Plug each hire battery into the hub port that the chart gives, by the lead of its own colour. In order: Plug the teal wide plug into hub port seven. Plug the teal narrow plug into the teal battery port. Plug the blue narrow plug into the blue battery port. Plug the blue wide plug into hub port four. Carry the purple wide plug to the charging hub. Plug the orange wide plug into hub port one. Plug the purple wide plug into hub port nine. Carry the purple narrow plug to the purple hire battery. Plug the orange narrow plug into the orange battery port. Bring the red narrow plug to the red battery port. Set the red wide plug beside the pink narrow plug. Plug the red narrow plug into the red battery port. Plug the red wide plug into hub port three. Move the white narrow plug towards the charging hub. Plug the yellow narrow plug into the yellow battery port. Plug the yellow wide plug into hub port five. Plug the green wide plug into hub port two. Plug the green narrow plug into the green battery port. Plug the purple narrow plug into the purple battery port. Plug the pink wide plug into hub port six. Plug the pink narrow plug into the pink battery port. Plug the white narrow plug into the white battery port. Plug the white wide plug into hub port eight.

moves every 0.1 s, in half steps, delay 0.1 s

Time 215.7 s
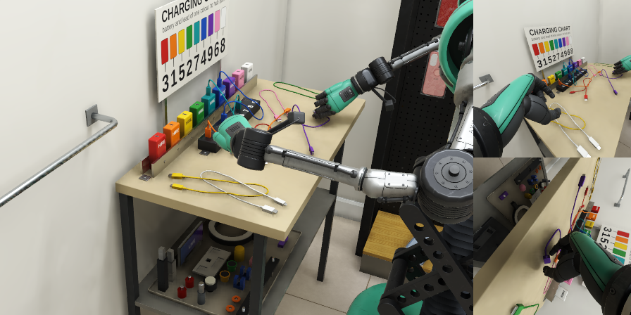C530 R573685639450560562437523426015t515526625i515568626m506543575r490541565l478539560e683615653 L511648514517579559554543427014t515474625i515432625m506456574r490460566l478461560e590620434

hold
hold
hold
Rt499506500i500495500
Rt500506500
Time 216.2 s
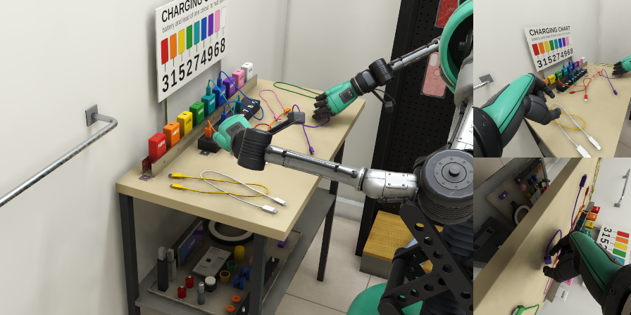C530 R572685639449560562436523426014t515526625i515567625m506543575r490541565l478539560e683615652 L511648514517579559554543427014t515474625i515432625m506456574r490460566l478461560e590620434

Rt500506500i501494500
Rt500505500i501494500
Rt500505500i501494500
Rt500505500i501493500
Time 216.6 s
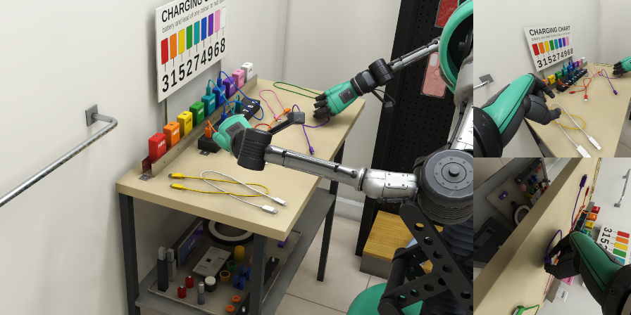C530 R572685639449560562437523426004t515533625i515561626m506543575r490541565l478539560e683615652 L511648514517578559554543427014t515474625i515432625m506456574r490460566l478461560e590620434

Rt500505500i501493500
Rt500501499i501495499
Rt500508497i501492497m500500499l501500499
Rt501514494i502487494m500500497r500500497l501500497
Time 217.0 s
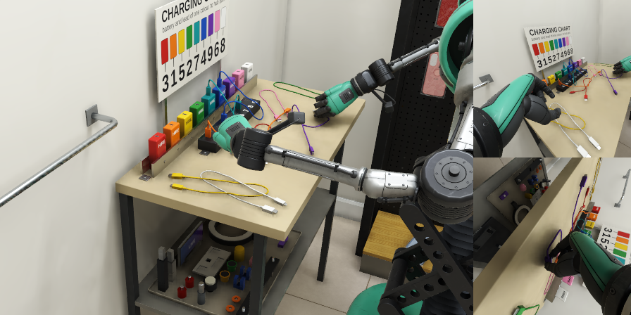C530 R572685639449560562437523426000t515535625i516557627m506543575r490541565l478539560e683615652 L511648514517578559554543427014t515474625i515432625m506456574r490460566l478461560e590620434

Rt501517494i502486494
Rt501510497i502491497m500500497r500500497l501500497
R500496500t500507498i501493498m500500497r500500497l501501497
R500488500m500500497
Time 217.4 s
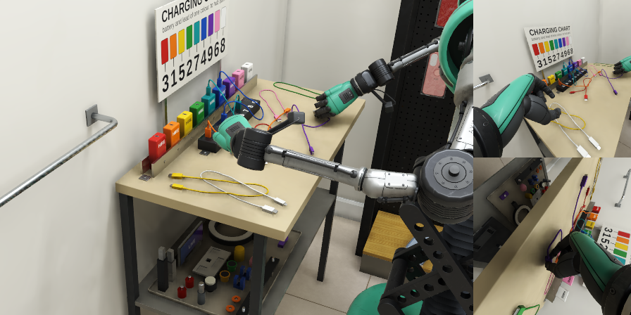C530 R572686639450560562436523426000t515537624i516556625m506543572r490541562l479539556e683615652 L511648514517579559554543427014t515474625i515432625m506456574r490460566l478461560e590620434

R500482500m500500497r500500497l500500498
R500480500m500500497r500501497l500500498
R500476500
R500470500t501508498m500500497l500501499
